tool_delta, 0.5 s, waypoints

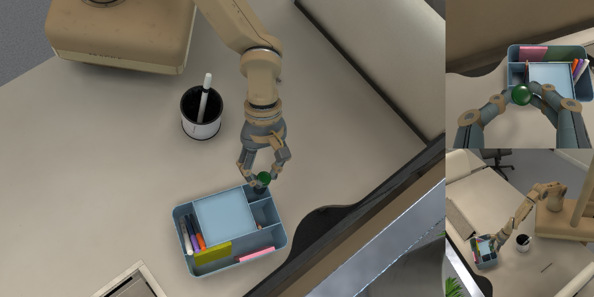R 116 767 221, 12 82 -56, -94 -8 -33, 18, tips 0 -15 122, 10 17 123, -10 17 123. Camera 958, 5 94 33, 100 -5 0

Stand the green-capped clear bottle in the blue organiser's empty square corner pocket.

R465495550500500500486t500511496i500492498m500491498
